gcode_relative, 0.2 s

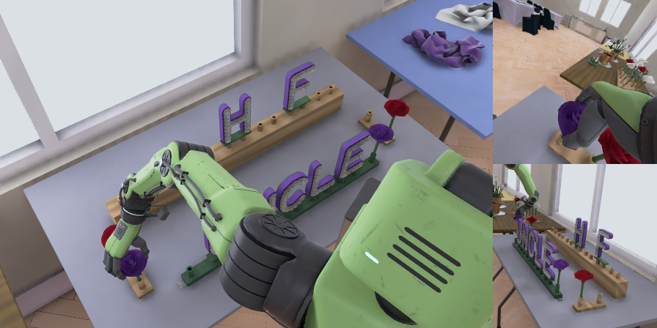R 22 -580 916, 4 20 -98, 98 -20 0, 58, tips 15 11 125, 21 85 125, 4 83 125, -12 80 121. Base. Camera 325 -31 2055, -51 -34 -79, -56 83 1

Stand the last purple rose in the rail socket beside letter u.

G91 G1 X0.0 Y0.2 Z13.6 A0.0 B0.0 C5.3 S40.8
M100 (thumb) 0.9 1.4 -1.1
M100 (index) -0.9 -1.7 -0.1
M100 (middle) 0.0 -2.0 -0.9
M100 (ring) -0.9 -2.4 0.0
